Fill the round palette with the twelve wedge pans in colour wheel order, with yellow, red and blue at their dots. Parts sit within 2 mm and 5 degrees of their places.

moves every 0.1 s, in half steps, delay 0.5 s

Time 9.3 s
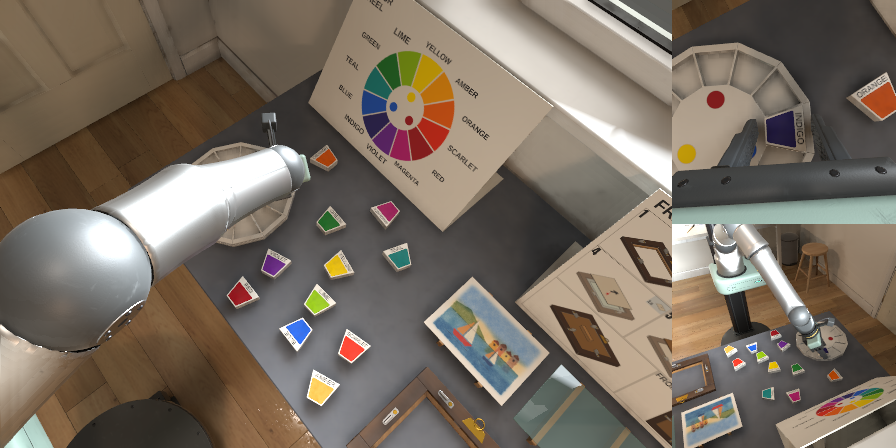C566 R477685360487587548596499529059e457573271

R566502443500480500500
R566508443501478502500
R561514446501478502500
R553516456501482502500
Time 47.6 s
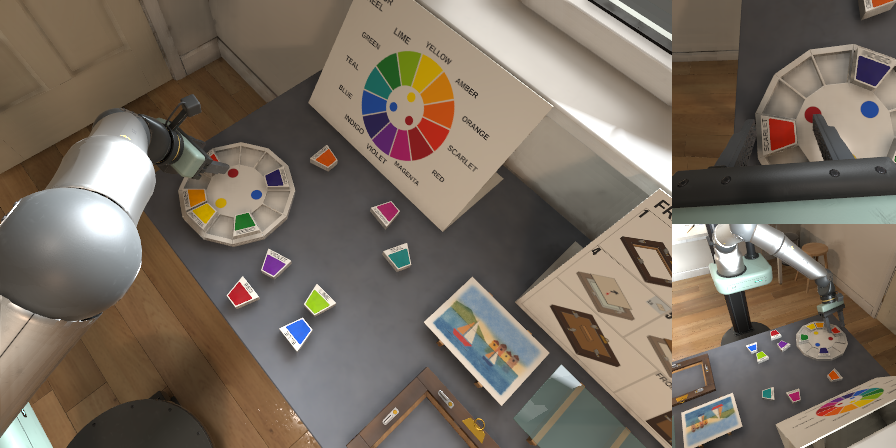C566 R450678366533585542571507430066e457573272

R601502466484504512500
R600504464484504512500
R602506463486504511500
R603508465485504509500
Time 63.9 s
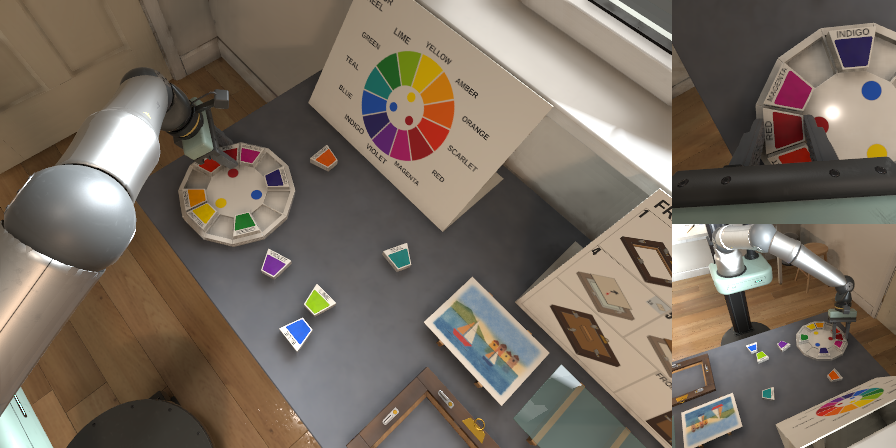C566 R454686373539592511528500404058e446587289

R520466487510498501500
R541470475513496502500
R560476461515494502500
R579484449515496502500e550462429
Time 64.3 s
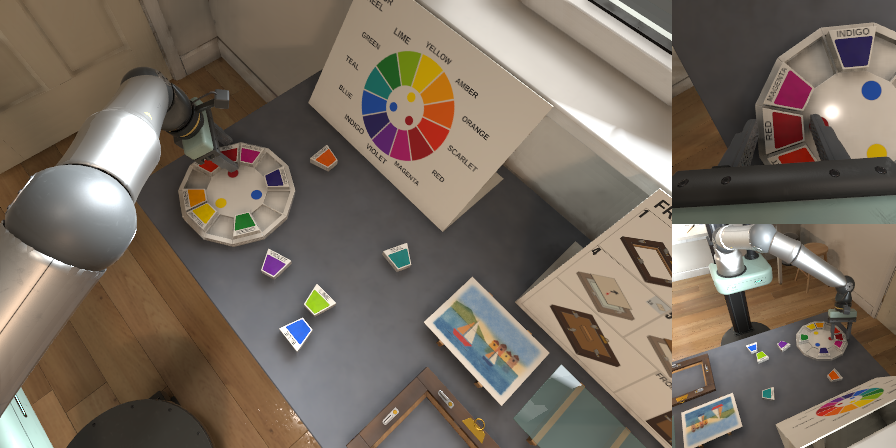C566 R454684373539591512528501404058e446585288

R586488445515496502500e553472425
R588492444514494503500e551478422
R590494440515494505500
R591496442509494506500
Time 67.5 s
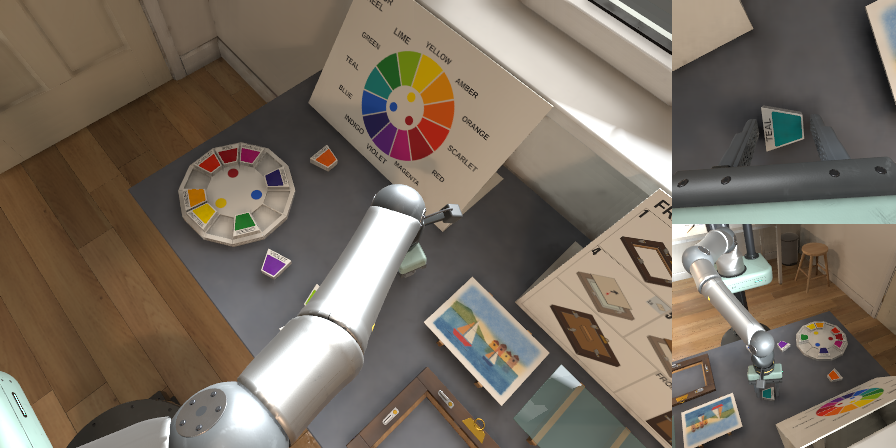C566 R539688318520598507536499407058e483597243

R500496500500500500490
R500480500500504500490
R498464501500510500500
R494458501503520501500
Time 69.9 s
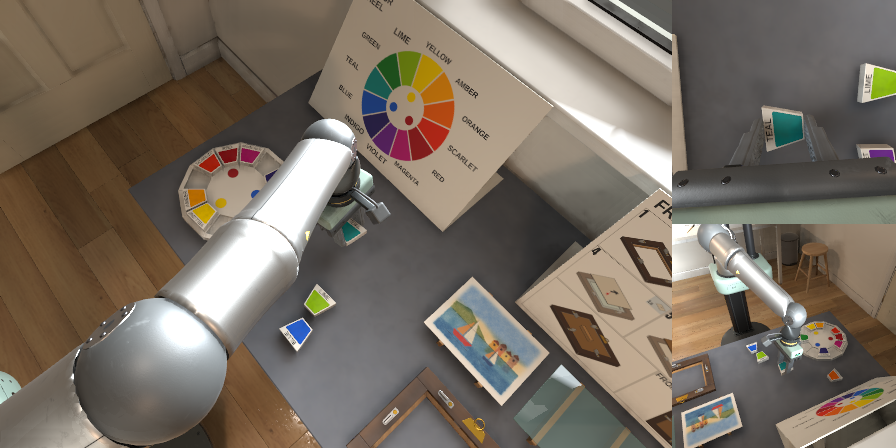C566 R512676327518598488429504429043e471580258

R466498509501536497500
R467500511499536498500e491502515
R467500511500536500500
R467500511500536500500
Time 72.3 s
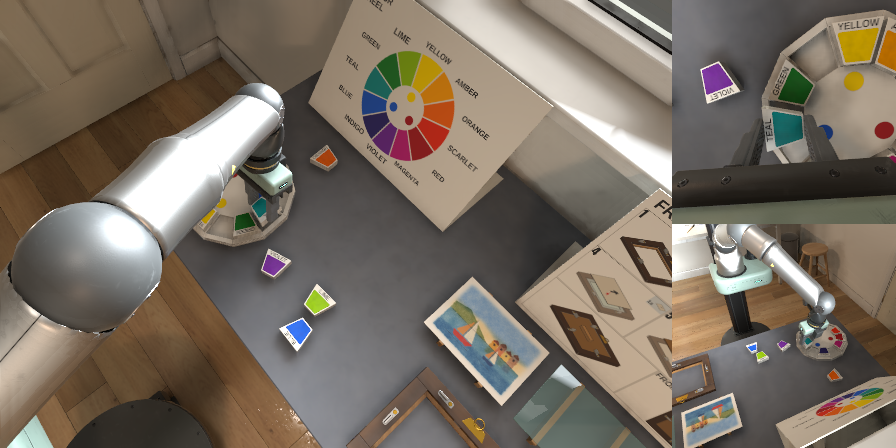C566 R473680339493597478428510569043e457578275

R497518499
R500514500
R499508503
R498504504
R498504501503502505500
R500506500508502509500
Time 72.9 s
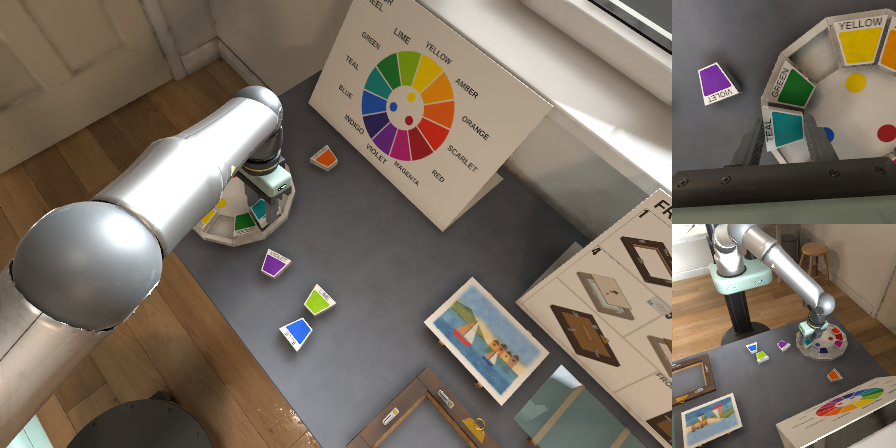C566 R472683338493597478428511569043e457579276

R502506499508500509500
R500504500508500509500
R500502500506500506500
hold
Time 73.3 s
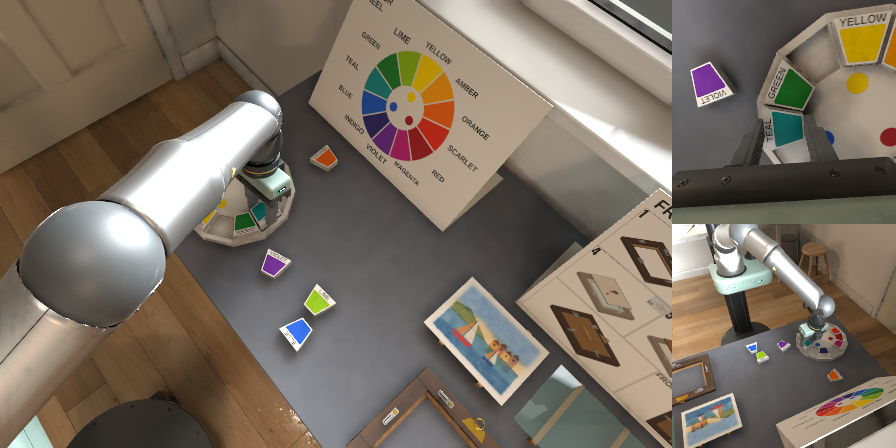C566 R472684339493597478428510569043e457580276

hold
R500500500500500500515
hold
hold
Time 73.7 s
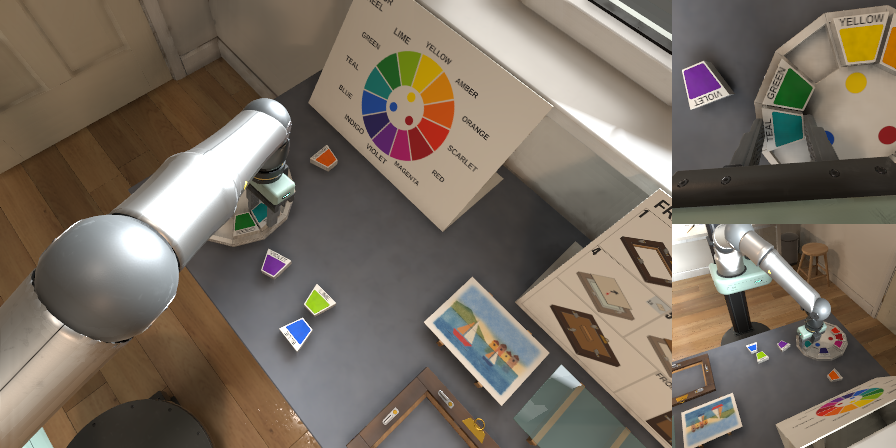C566 R472686339486598484428501570043e460581273

hold
R502498499
R502488499501504497500
R499478498503508493500
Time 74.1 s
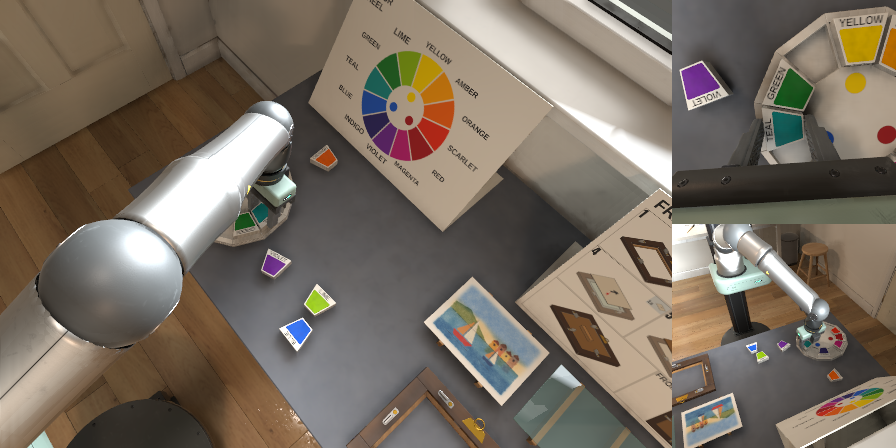C566 R472686339486598485428500570058e460581273

R500474496507516489500
R504474491508524486500
R505480485509528485500
R506488480510530482500
R507492477510532482500e481456484
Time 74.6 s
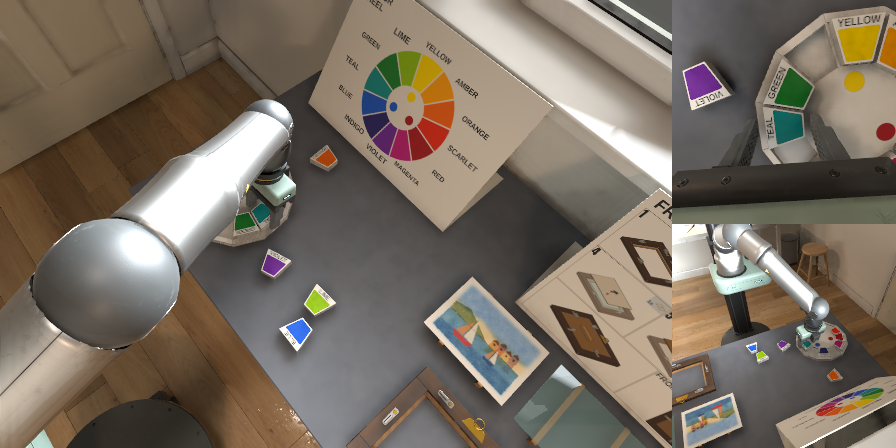C566 R472683338488598486430501572058e460578272

R508496474509532485500
R509498473508534486500
R508498474508534486500
R506500475506534487500
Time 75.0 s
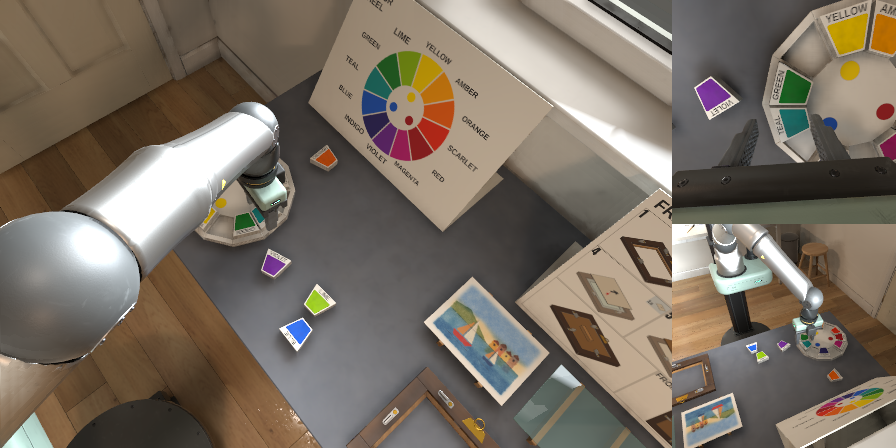C566 R473679335498600495447503585058e455566268

R508500474504534488500
R508500474504534488500
R509500473504536488500
R508500474502536487500
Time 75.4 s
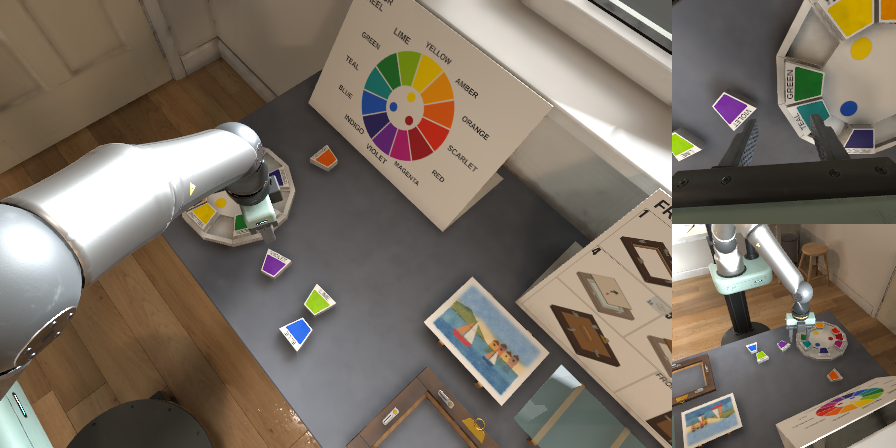C566 R475678330508600500468502595058e452560266

R508502474500536488500
R508504474498536489500
R509506473498536489500
R508510474496534490500
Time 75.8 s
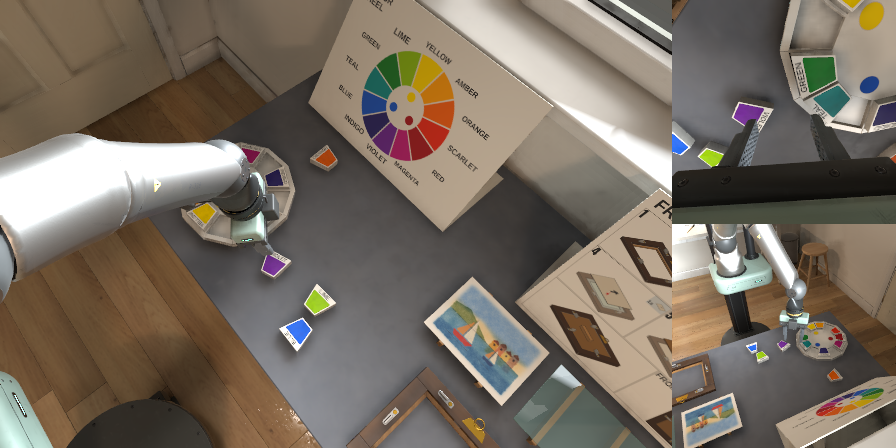C566 R477678323518598501498500600058e442553268

R505512478496534490500e485510521
R504512483495530491500
R504508488496522493500
R501506494497512495500
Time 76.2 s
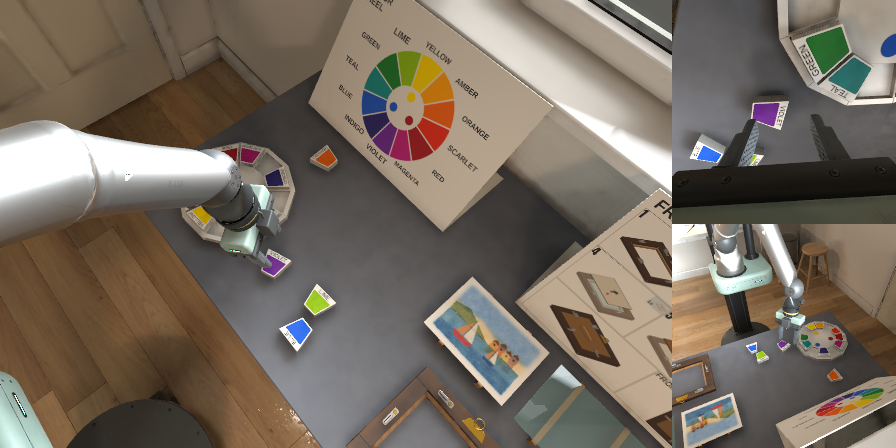C566 R479679318526596494526499596058e435552272

hold
hold
hold
R500510500
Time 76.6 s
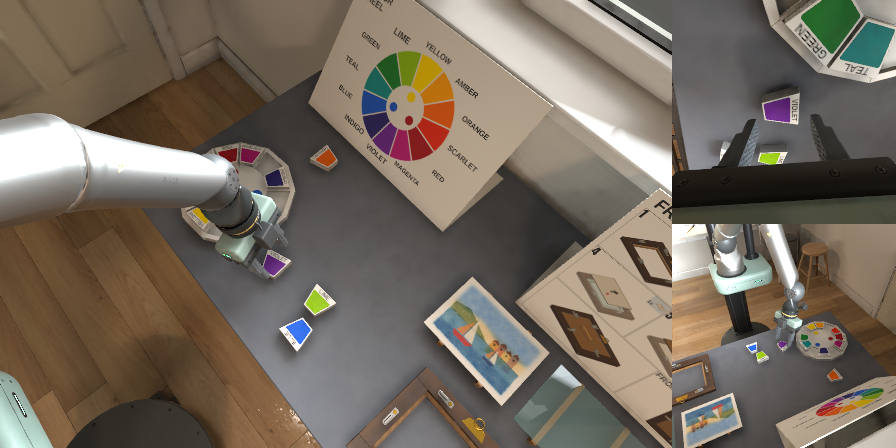C566 R480682314530594485547499588058e432554277

R500522500
R500524500
R499520498
R500512500
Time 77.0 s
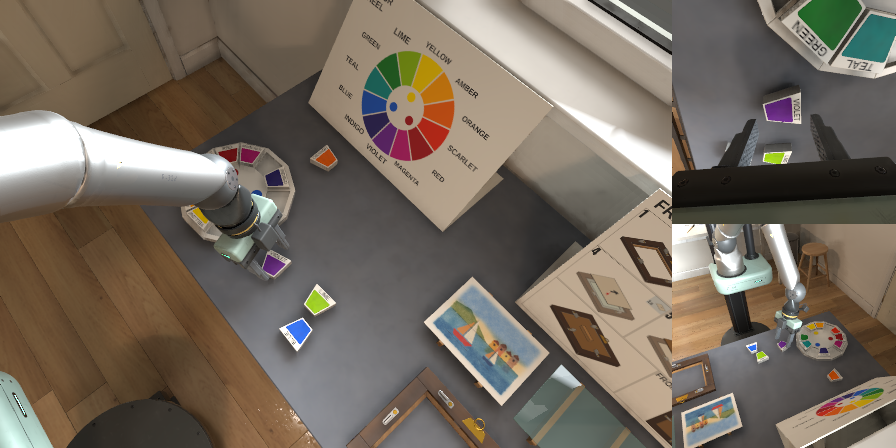C566 R480682313530594484549500587058e432555278

R500506500
hold
hold
R500500500499500503460
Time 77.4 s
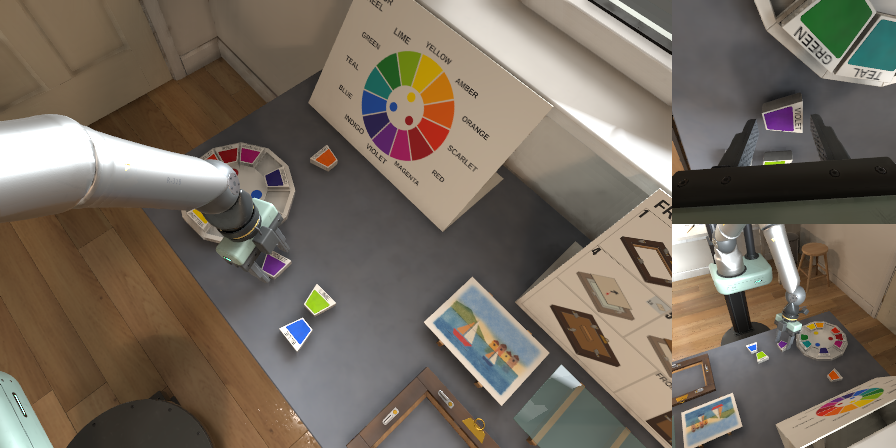C566 R480687313530594484548500587058e432558280

R500500500499500503460
R500500500500500500460
R500502500500500500490
R500498500500500500490
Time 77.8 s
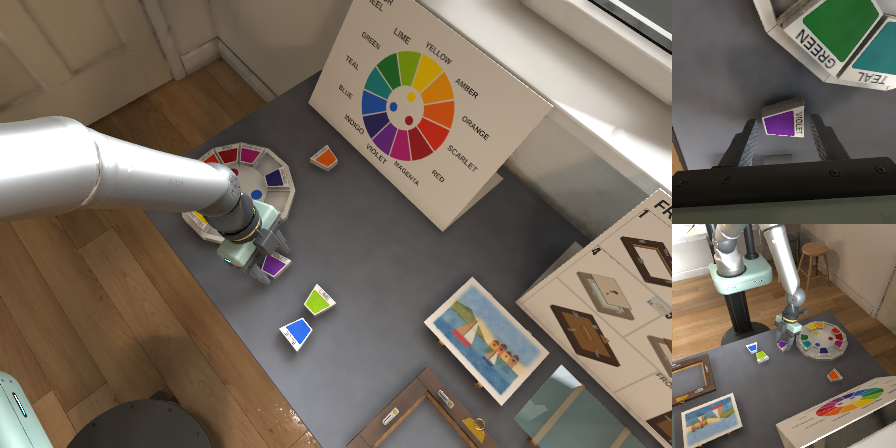C566 R480687313530594484548499588058e432558280

R500482500502502499490
R499464503
R499458517502506499500
R496462535502510499500
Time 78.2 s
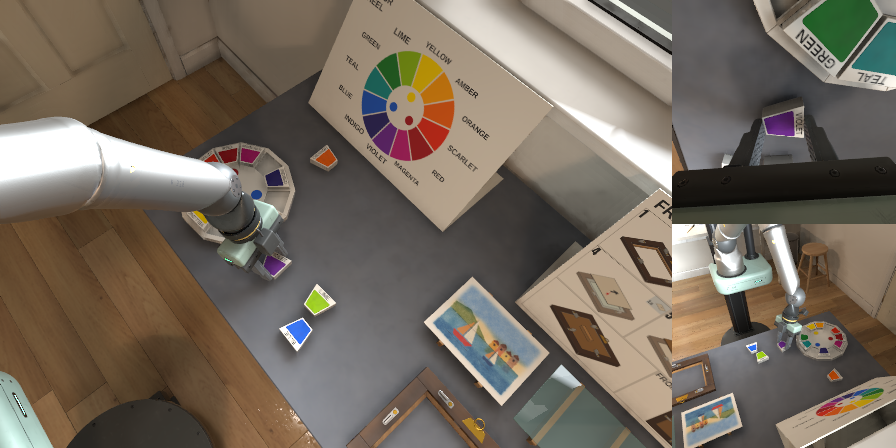C566 R480687313530594484548500588043e433558280

R493468561503510498500
R490478583505512497500
R489490601502512496500
R488498606502512496500
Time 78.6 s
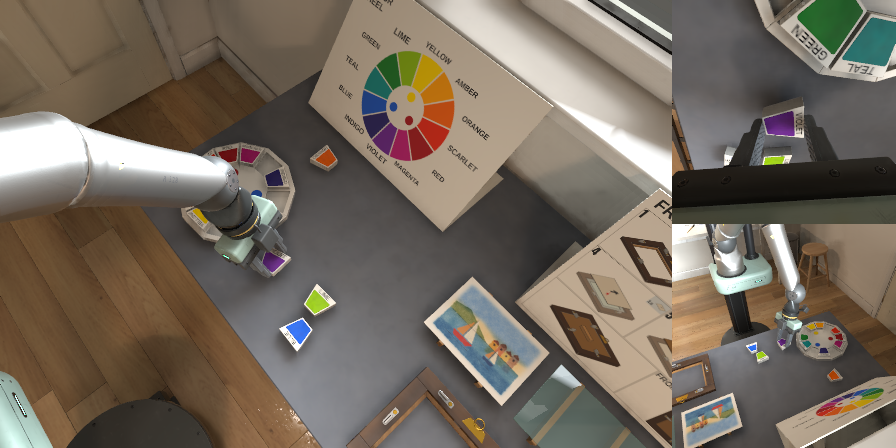C566 R480681315530594484551499586043e431555278

R487504609505510497500e496562547
R487508609505510497500e498570546
R487512602505512497500
R488514592504512495500
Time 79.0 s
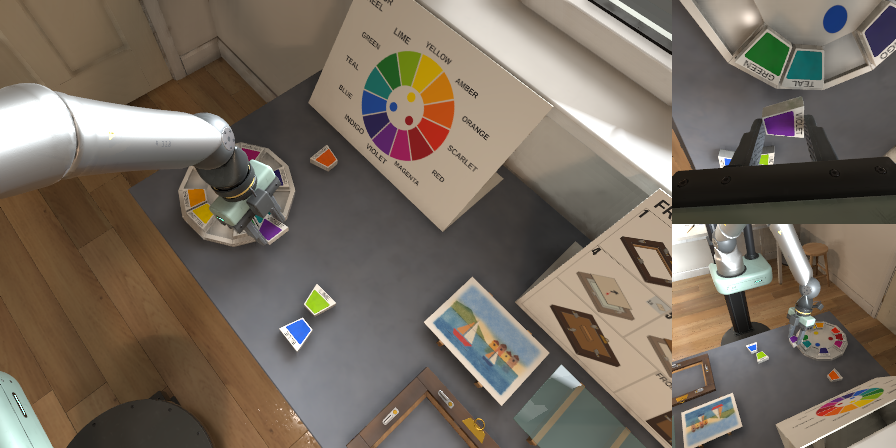C566 R478676332530594483558496581043e429559283

R492512571504508495500
R495512550503506498500
R499506524
hold
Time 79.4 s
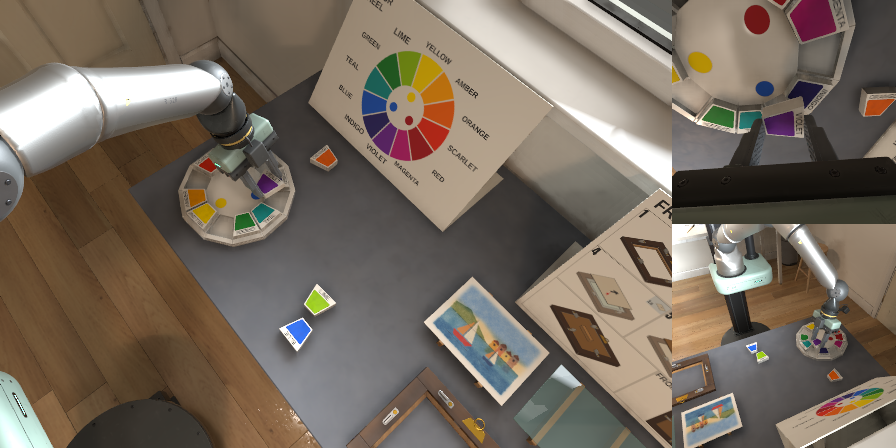C566 R474677356530594483565492576043e428575294

R500498500
hold
R500502500
R500508500
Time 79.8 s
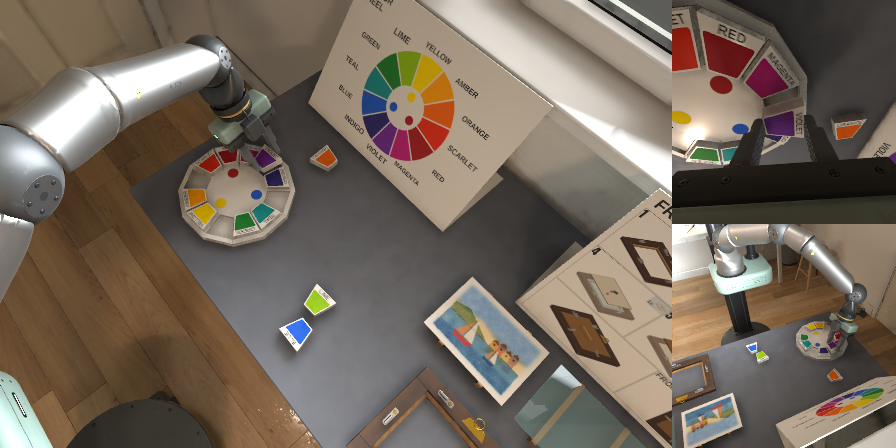C566 R473680367531594483569490572043e426586300

R500516500
R500516500
R500512500
R497508499
R496506498
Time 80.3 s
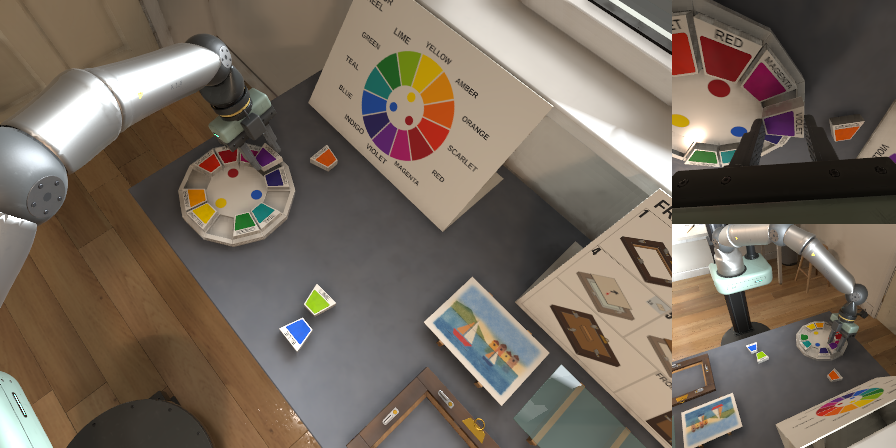C566 R473680368531594484569490572043e426588300

R499506498498500504500
R501506502493500507500
R501506502489500509500
R501504502492500510500
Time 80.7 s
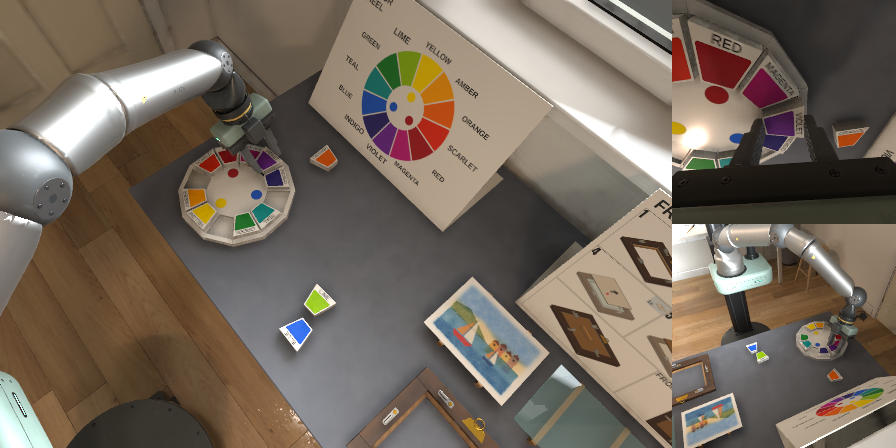C566 R473683367531594484569490572043e426590301

R503504501494500506500
hold
R500500500500500500500
hold
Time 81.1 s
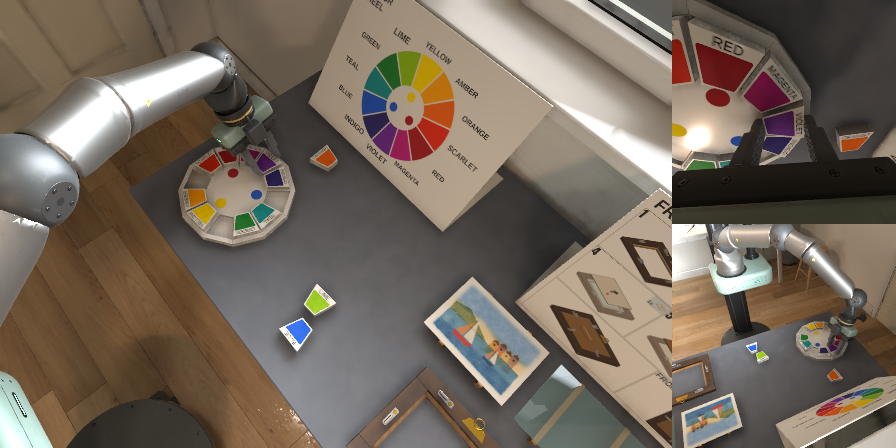C566 R473685368528594480569495572043e428595301

R500500500500500500515
hold
hold
hold
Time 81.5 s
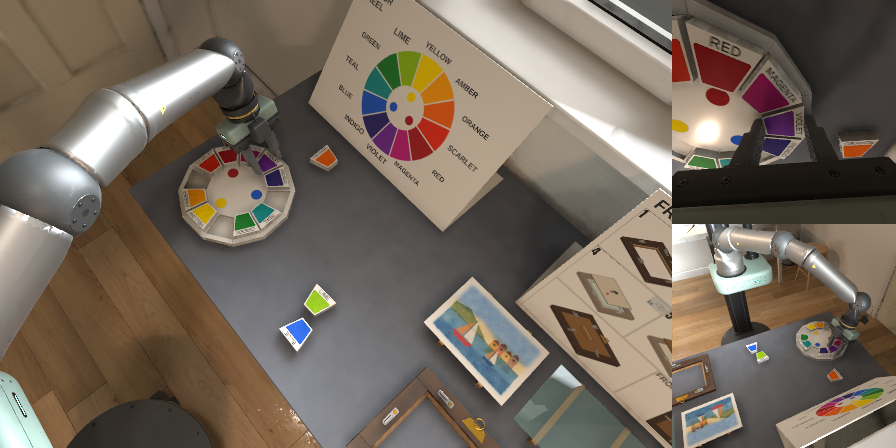C566 R473685367524594476569500572043e429599302

R500498500
R500488500504500500500
R501474497508500502500
R504466488514500503500
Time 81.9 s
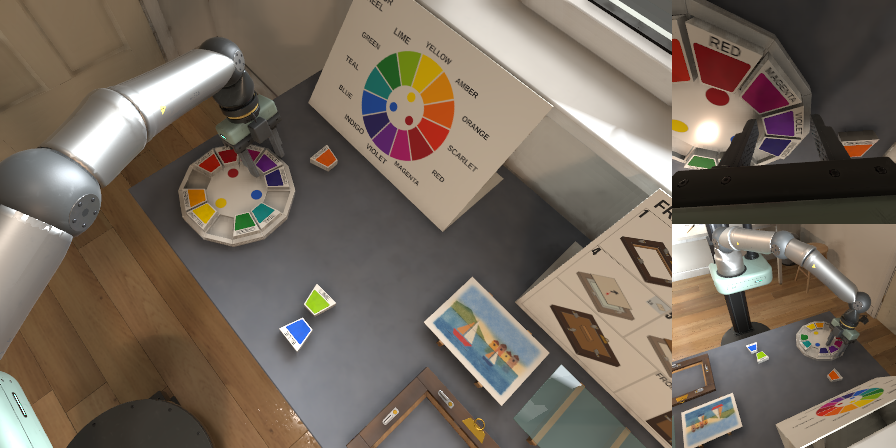C566 R473685367524594476569500572058e429599302

R510470475519498505494
R517476452522498505500
R525484433523498507500
R527490422525498510500e544412423
R529494417525500513500e553428418
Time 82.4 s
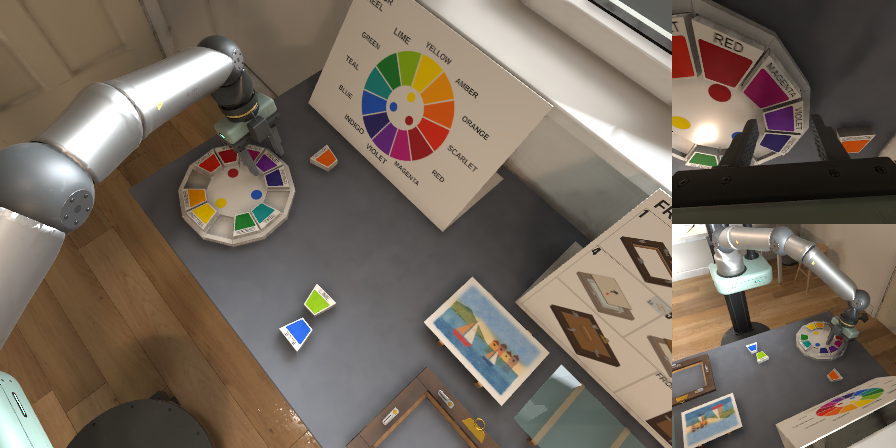C566 R473681367524595481569497572058e430589299

R530496416521500515500e555444417
R530498416519498516500e560458414
R532500415518498517500e566472408
R532500415517500520500
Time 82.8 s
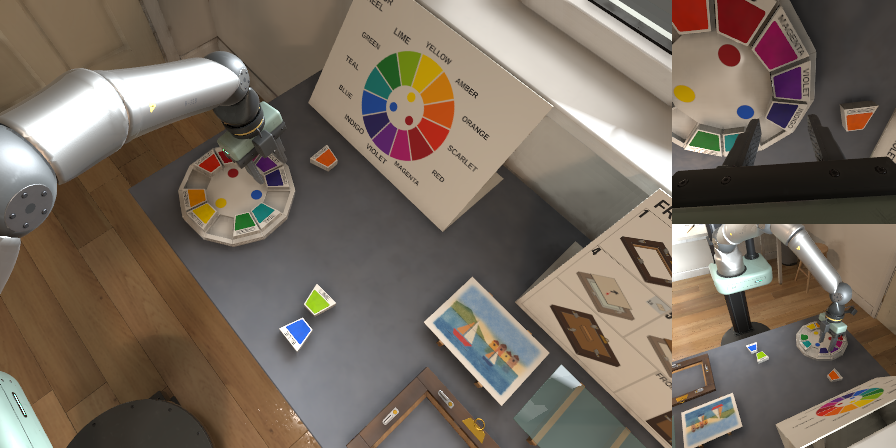C566 R478677355519598498568488572052e436568285

R530502416515500521500
R532502415514498522500
R530506416512498523500
R531512417510498524500
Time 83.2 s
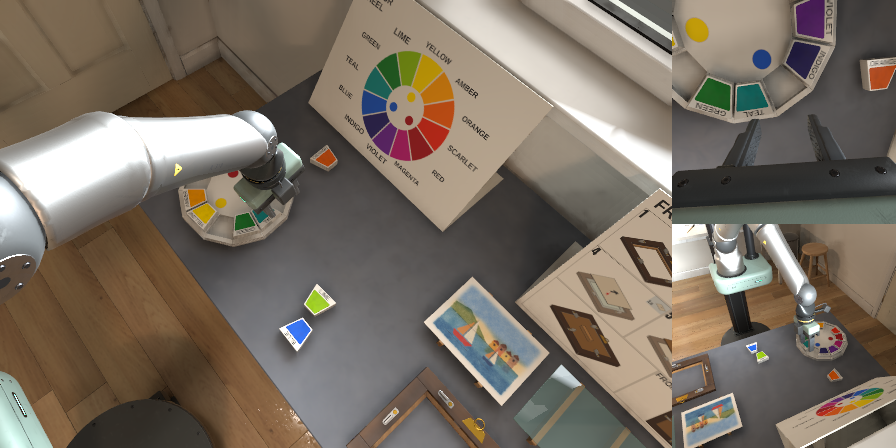C566 R484676339510599513569484570052e446559271

R529516421509498525500e558540408
R529518428507498526500
R522516444504498521500
R513514464503498517500
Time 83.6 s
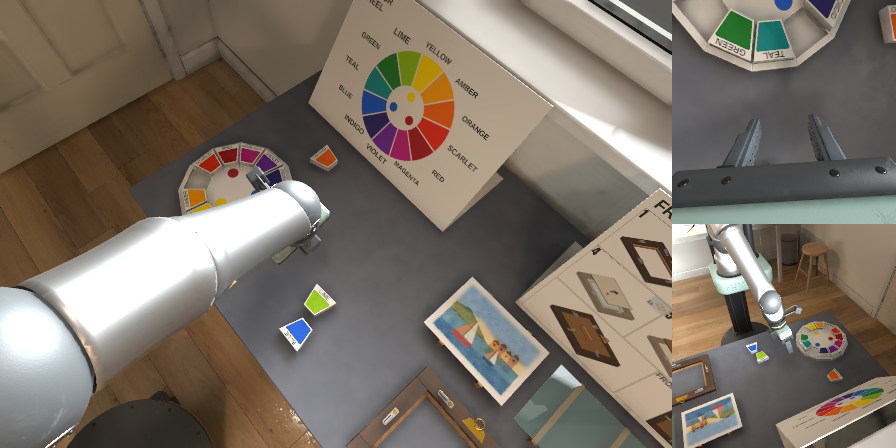C566 R492677317493596525571487569052e464558244

R505508481
hold
R500500500
hold
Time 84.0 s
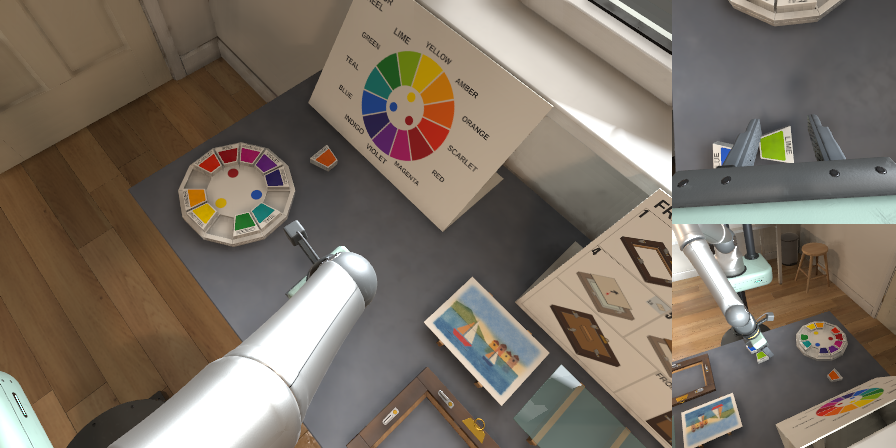C566 R498680301475592531572496569052e474566227

hold
hold
R498512501
R498522501498500501500
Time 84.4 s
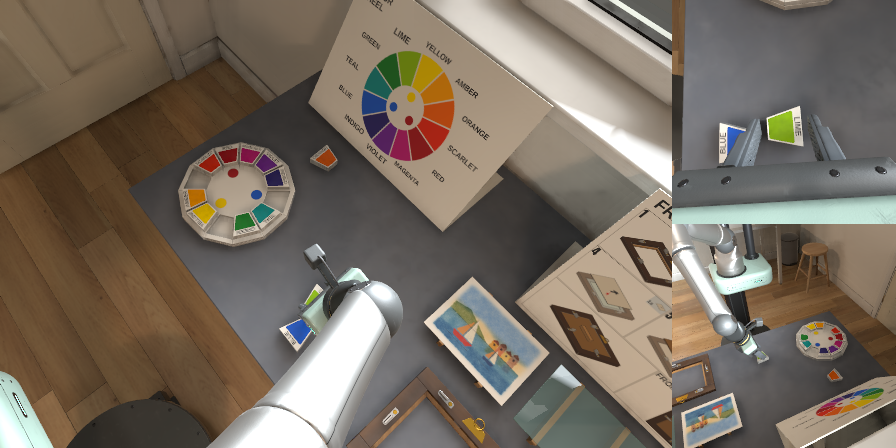C566 R499681297470590532571500570052e476569225

R498524501
R499520498
R500512500
R500506500
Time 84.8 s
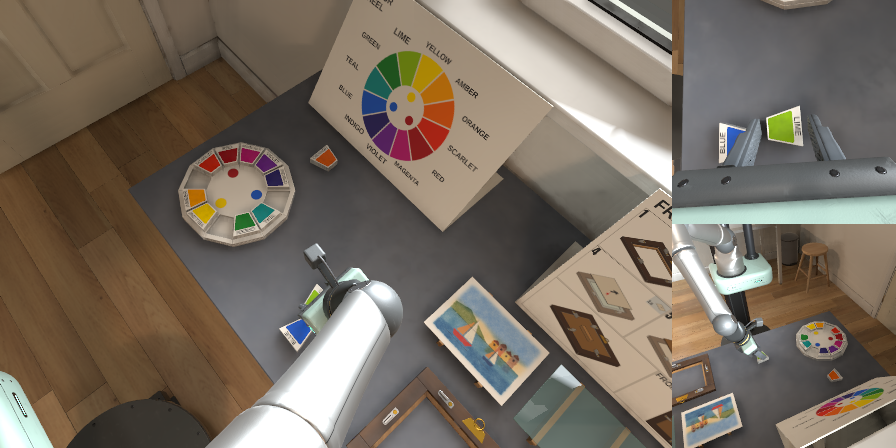C566 R499682297470590532571499570052e476569225

hold
hold
R500500500500500500460
R500500500500500500460
